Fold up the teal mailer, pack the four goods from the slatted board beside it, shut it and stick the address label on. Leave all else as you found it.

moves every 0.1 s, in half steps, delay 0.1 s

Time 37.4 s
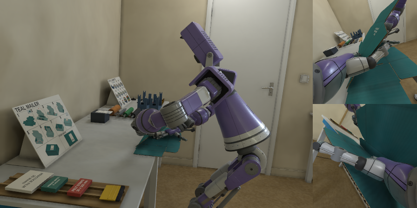C511 R524645667467593483418463456096t622502533i527644597m504654602r482645598e615587731 L494626612524595520508519402086t613455556i529361602m504346602r483355597e520560521

Ri500497504m500491509r500498501 L424488512508516500500i495492493
Ri500501498m500493507r500502497 L427496512507514498500i497492491
Ri501505494m500495505r500503495 L425504500506508500500i499496495
R504514504i501505493m501496504r501501497 L425508483503506500500i502499498
R511494506i501505493r501499500 L443500453i502497496
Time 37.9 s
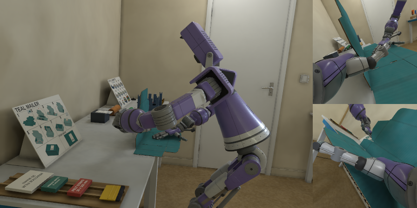C511 R524645667468593483418463456096t622502533i527645596m504655600r482646595e615587731 L475624615527593524496526403089t613455556i525357597m504346602r483355597e510567533

R520468508i501504493m500492509r501497505 L461484426
R527448510i500501498m499490510r500496506e507456530 L476472407i501497496e512470470
R526442508i500498503m499496504r500499503 L483466403e515466467
R517462505m500503497r499500500 L485464404e515470470
R507486501i500499501m500506494 L485466407e514476477
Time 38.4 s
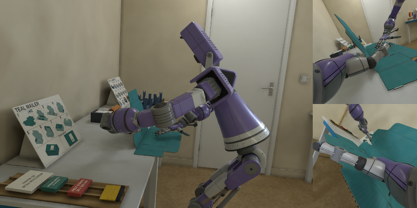C511 R529636669471594485416467456096t622502533i527647593m504647608r483644599e617579736 L465619595528593524495526404089t613455556i527355596m504346602r483355597e511563532

Ri500499502m500505495r499502497 L491478435
Rr500505494 L497492475
Rm500501499
Ri500499501r500503496
Rr500500499
